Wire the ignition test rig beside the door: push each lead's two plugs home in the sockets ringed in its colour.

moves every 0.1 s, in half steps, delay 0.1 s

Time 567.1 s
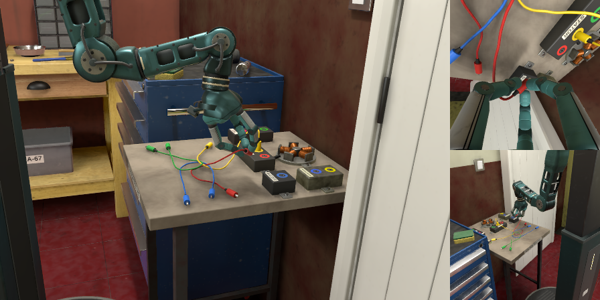C521 R514586487551585508576450542011t500485652i510506650m486508652e433538484

R503500503476470504500m502497499
R503500503476470502500m502497499
R503500503476470502500m502497499
R504502501478470502500m503497498
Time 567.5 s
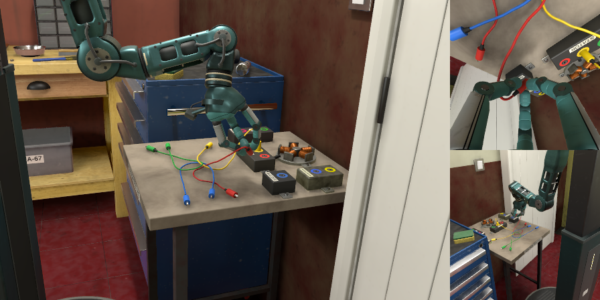C521 R515586487548588504564462567011t500485652i510506650m486508652e434538486

R507502502478470502500m503497498
R505502503476470502500
R505502503476470502500
R505502503476472502500
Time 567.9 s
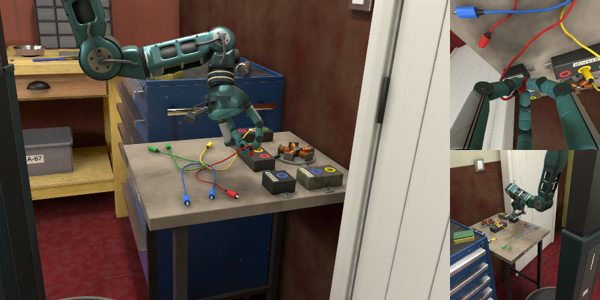C521 R516587487546589499547477585011t500485652i510506650m487508652e434537488

R505502505474472503500
R507504504474472505500
R507504504474472505500
R507504504474472503500
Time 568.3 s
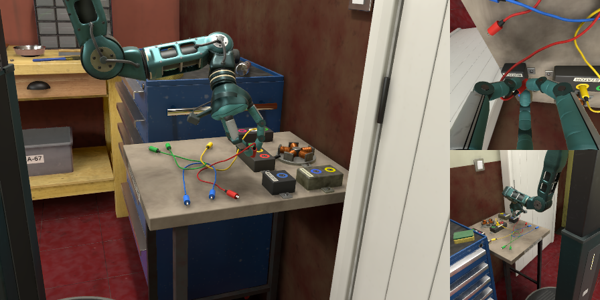C521 R517587488544589492530493595011t500485652i510506650m487508652e434537489

R505510505474474503500
R505520505474474503500
R505534505476476502500
R503550503482482503500
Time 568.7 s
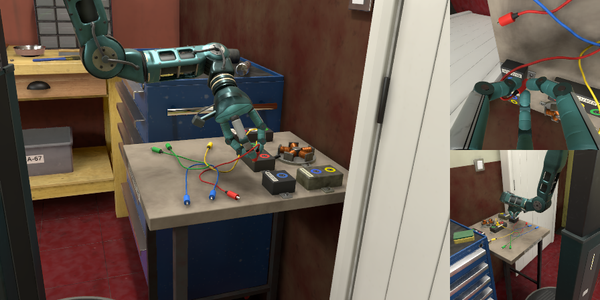C521 R519591489545588483507516598011t500485652i510506650m487508652e433537491

R501552502488488501500
R500544500492494500500
R500528500496498501500
hold
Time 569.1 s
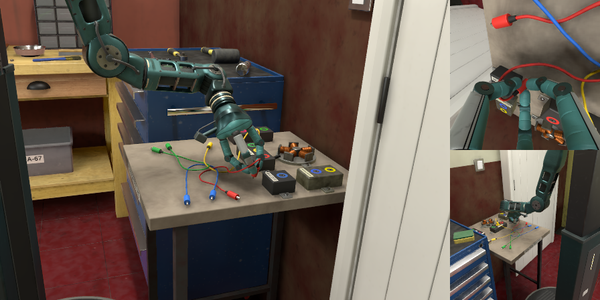C521 R519601489545587478499525597011t500485652i510506650m487508652e435537492

hold
hold
R505502497502500506500
R514502492505500511500i501500501
R518500491507500511500t500501499i501501501m502499499
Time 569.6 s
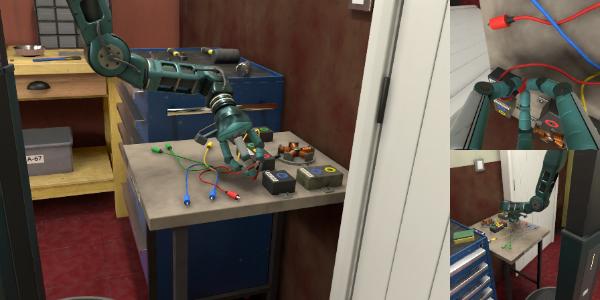C521 R519602489543588479498524597011t500485652i510506650m487508652e436536493

R514500492505498511500t500501500
R515498494505500511500i501501501m501499500
R515500494504500509500t500501500
R517500494504500507500
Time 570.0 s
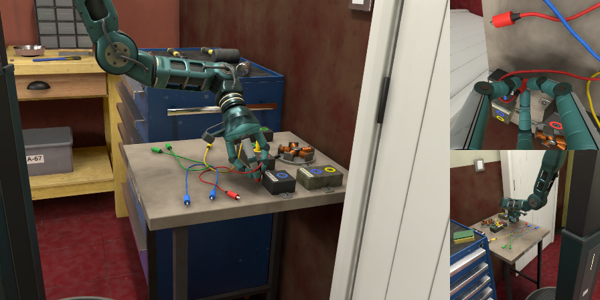C521 R521602488535592483496520598012t500484652i511506651m488507651e441535493

R515502496503500505500
R510502499503500503500
hold
hold
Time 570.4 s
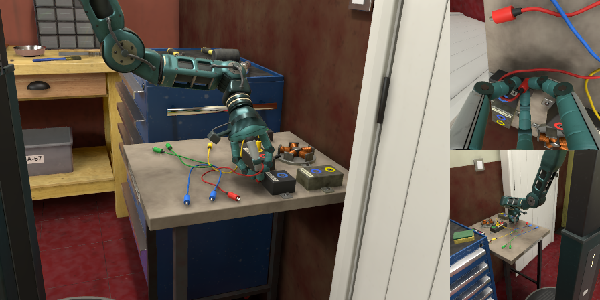C521 R523603486531594485495517598013t500484652i512507652m488507652e444534493

R502498501t500509496i490494495m509495495
R501494502t500520489i477487484m522487485
R497484503t500530481i466481471m533481472
R493472504t500531479i465480467m534480468
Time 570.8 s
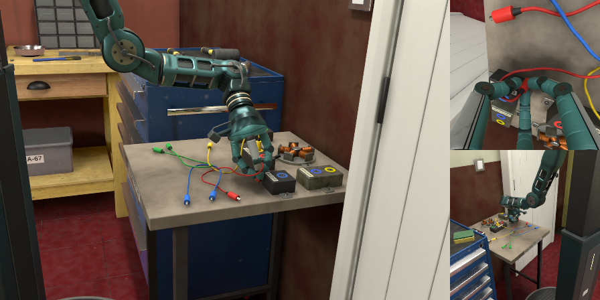C521 R523602487531594485495517598009t500486652i511506651m490506651e444534493

R493456514501498502500t500526484i470483475m529483476
R500446531501496506500t500522487i475485480m525486481
R514456561504494509500
R526474584505492513500
